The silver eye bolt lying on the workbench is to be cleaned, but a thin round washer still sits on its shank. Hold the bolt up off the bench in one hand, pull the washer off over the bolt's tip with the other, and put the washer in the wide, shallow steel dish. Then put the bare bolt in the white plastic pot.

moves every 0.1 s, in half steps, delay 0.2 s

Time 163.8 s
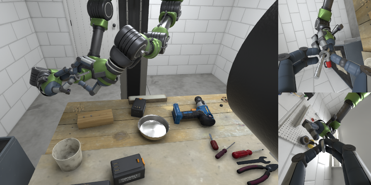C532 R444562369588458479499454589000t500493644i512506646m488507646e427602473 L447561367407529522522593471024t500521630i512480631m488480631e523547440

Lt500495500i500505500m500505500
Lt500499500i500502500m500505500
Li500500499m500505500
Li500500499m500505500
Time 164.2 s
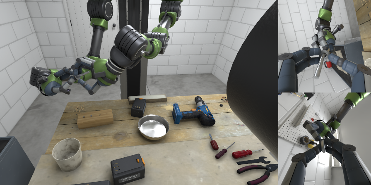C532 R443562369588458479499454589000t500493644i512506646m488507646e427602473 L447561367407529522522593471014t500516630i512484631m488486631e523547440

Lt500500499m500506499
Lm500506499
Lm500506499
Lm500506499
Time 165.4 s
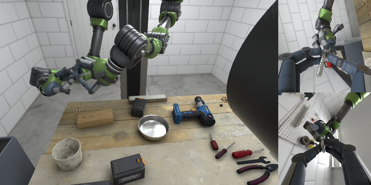C532 R443562369588458479499454589000t500493644i512506646m488507646e426602473 L447560367407529522522593471009t500514628i512485630m488491631e523547440

L528482497492496476500
L542476495492496476500
L552474493494498482500t500497499i500504499m500503499
L556472493t500497498m500504498
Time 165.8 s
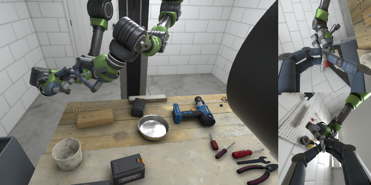C532 R444562369588458479499454589000t500493644i512506646m488507646e427602473 L450559366410539520532589469009t500515629i512485630m488491631e522545440

L554474493t500496498i500504498
L552474493t500495498i500505498m500505498
L544478495t500495497m500504498
R500498502 L538482497
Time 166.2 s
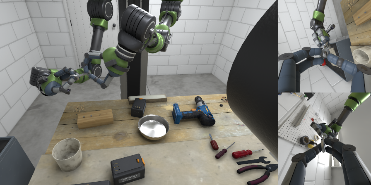C532 R444562369588458479499454589000t500493644i512506646m488507646e427602473 L459555364412545518538587467009t500515629i512485631m488492630e525543438

R500502496500498508500 L540488499498502496500t500494497
R498508488502496520500 L548498503494502492500
R498514478503496532500 L564528511490504484500
R497520470505496542500 L578558522488506476500
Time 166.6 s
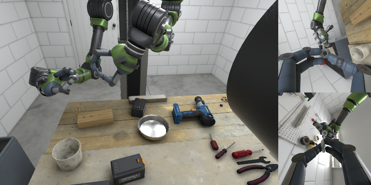C532 R443562368589460479500454589000t500493644i512506646m488507646e426602472 L466552363413546519538586467009t500515629i512485631m488493630e528542437

R497522468507494546500 L585578528487508472500
R497522468507494548500 L585586530485508472500i500506497
R499522466507494548500 L585588532485508472500t500493496
R499522466507494548500 L585590532487508470500t500494496m500503499
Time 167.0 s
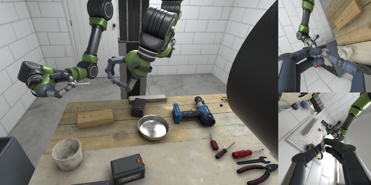C532 R443567363597484482508452587000t500493644i512506646m488507646e423597465 L479563366421559518549577459009t500515629i512485631m488493630e532551439

R499522466507494548500 L585588532489506468500i500505497
R499522468507494546500 L583590532489506468500
R499522468507494546500 L583588532491504466500t500494497
R499524466507494548500 L583590532495502464500
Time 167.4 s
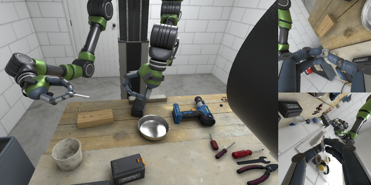C532 R442572356598513486519452586000t500493644i512506646m488507646e420591455 L495579371434574515560564451009t500515629i512485631m488493631e536565446

R499522466507494548500 L583588530497500462500
R499522466507496548500 L581590530497500462500
R501522466507496548500 L571596527497498462500
R501522466507494548500 L558600523497498462500
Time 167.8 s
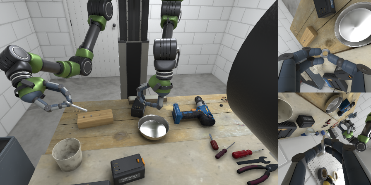C532 R441577350591540491529455585000t500493644i512506646m488507646e420583446 L509595376452587513571547448009t500515629i512485630m488493631e538577453

R501522466507494548500m500479488 L534590515497500468500
R501522470507494544500 L516570508496500476500
R500516480505496532500 L504542504
R502506492
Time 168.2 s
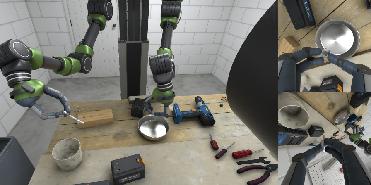C532 R441582344576565496538461584000t500493644i512506646m488506646e424576438 L519612379471595511580531448009t500515629i512485630m488493631e538585461

hold
hold
hold
R502502498500500506500 L502516502
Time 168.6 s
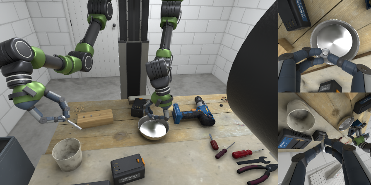C532 R440584342569573498541464584000t500493644i512506646m488506646e426572435 L519616379474596510581527448009t500515629i512485630m488493631e537586462

R502506492502500514500 L502538502
R502514482503498526500 L502562502
R502518476505496536500 L502570502500500500500
R503520472505496542500 L504566502
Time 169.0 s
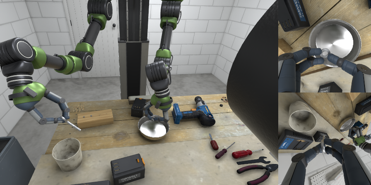C532 R440585341565576499542465584000t500493644i512506646m488506646e427571434 L519620379474596510581527448009t500515629i512485630m488493631e538587463

R503522472505496542500 L502552502
R502518478503496536500 L502534502
R500512486503496526500 L502522504
R500504494502498516500
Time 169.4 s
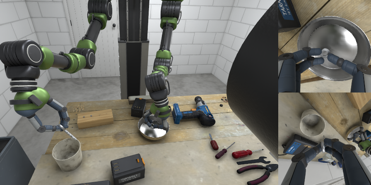C532 R440590335545589503547473584000t500493644i512506646m488506646e432566430 L519631379474596511581527448009t500515629i512485630m488493631e538589465

R500500500
hold
hold
Lt500495497i500504498m500502499
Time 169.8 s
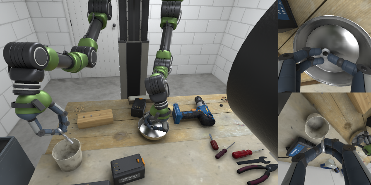C532 R439591334537593505549476584000t500493644i512506646m488506646e435563428 L519633379474596510581527448009t500515629i512485630m488493631e538589466

Lt500498499i500501500m500501500
Lt500501500i500499500m500499500
Lt500502500i500498500m500498500
Lt500504500i500496500m500496500
Lt500507500i500494500m500491500
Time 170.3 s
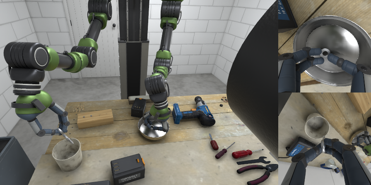C532 R439591334537593505549476584000t500493644i512506646m488506646e435563428 L519633379474596510581527448009t500515629i512485631m488492631e538589466

Lt500514500i500487500m500481500
Lt500510501i500490500
hold
Lt500503501
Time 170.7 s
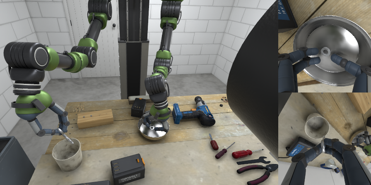C532 R439591334537593505549476584000t500493644i512506646m488506646e435563428 L519633379474596510581527448029t500525629i512477631m488481631e538589466

Lt500503501
Lt500504501
hold
Lt500504501
hold
L502494502
R502502502 L502486502
R504526502 L502470502
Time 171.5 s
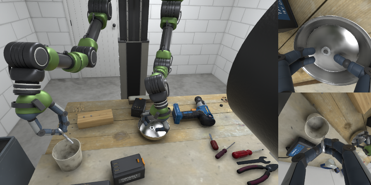C532 R439591334537593505549476584000t500493644i512506646m488506646e435563428 L519633379475596510581527448039t500529629i512472631m488472631e538589466

R504554502 L502454502t500499500
R504580502 L500436504
R502592502 L500420502
R502586504 L500402502
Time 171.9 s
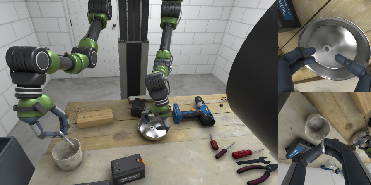C532 R440595334537593505549476584000t500493644i512506646m488506646e435564429 L519629379474596510581527448042t500531630i512472631m488472631e538589465

R502570504 L502390502
R502548504 L502402504t500499500
R502532504 L502424504
L502456504
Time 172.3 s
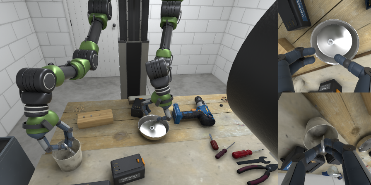C532 R440610333537593505549476584000t500493644i512506646m488506646e435568431 L519613379475596510581527448041t500530630i512472631m488472631e537586462

hold
L502494502
hold
hold
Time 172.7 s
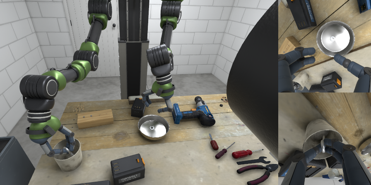C532 R440615334537593505549476584000t500493644i512506646m488506646e436570432 L519603379474596510581527448040t500529630i512472631m488472631e536583459

hold
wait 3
Rt500510495i500490495m500489494
Rt500501500i500499500m500499500
Rt500499500i500501500m500501500
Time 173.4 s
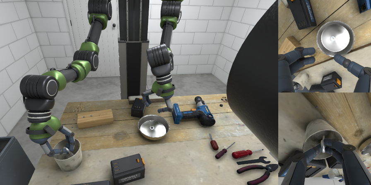C532 R440615334537593505549476584000t500493644i512506646m488506646e436570432 L519603379474596510581527448040t500529630i512472631m488472631e536582459

Rt500497500i500503500m500503500
Rt500496500i500504500m500503500
Rt500491500i500509500m500509500
Rt500489500i500510500m500509500
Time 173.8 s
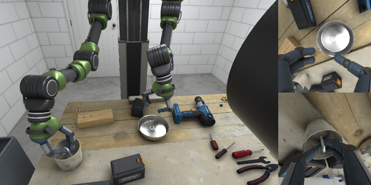C532 R440615334537593505549476584001t500491644i512508646m488509646e436570432 L519603379474596510581527448040t500529630i512472631m488472631e536582459

Rt500492501m500508500
hold
hold
hold
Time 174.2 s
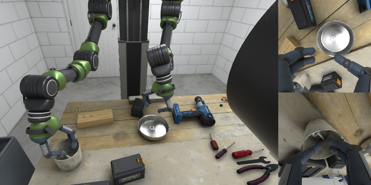C532 R440615334537593505549476584019t500481645i512517646m488517646e436570432 L519603379474596510581527448040t500529630i512472631m488472631e536582459

hold
Rt500499500
hold
R500494504
R500488504
R500476504
R502462502
R502448502t500501500
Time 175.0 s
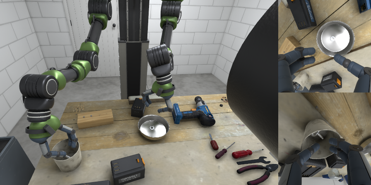C532 R440614334537593505549476584022t500479645i512518646m488519646e435570432 L519603379474596510581527448040t500529630i512472631m488472631e536582459

R502434504
R502418502
R502402502
R502402502
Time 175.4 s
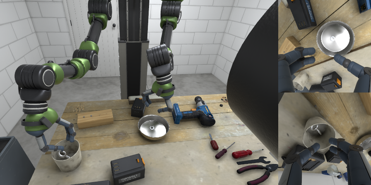C532 R440605334537593504549477584021t500480645i512518646m488519646e435568431 L519603379474596510581527448040t500529630i512472631m488472631e536582459

R502416504
R502442504
hold
hold
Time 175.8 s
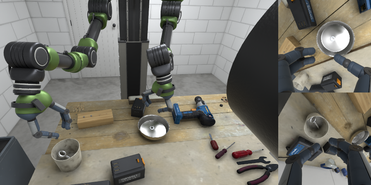C532 R440589334537593504549477584021t500480645i512518646m488519646e435563428 L519603379474596510581527448040t500529630i512472631m488472631e536582459

hold
hold
hold
hold
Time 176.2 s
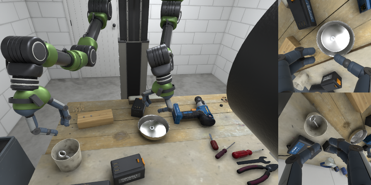C532 R439587334537593505549476584021t500480645i512518646m488519646e435561427 L519603379474596510581527448040t500529630i512472631m488472631e536582459

hold
hold
hold
hold
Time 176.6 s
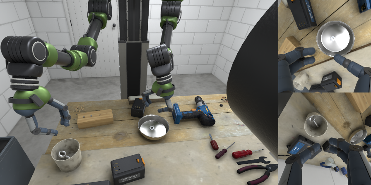C532 R440587334537593505549476584021t500480645i512518646m488519646e435561427 L519603379474596510581527448040t500529630i512472631m488472631e536582459

hold
hold
hold
hold
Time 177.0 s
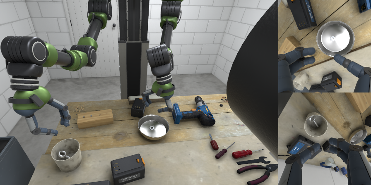C532 R439587334537593505549476584021t500480645i512518646m488519646e435561427 L519603379474596510581527448040t500529630i512472631m488472631e536582459

done
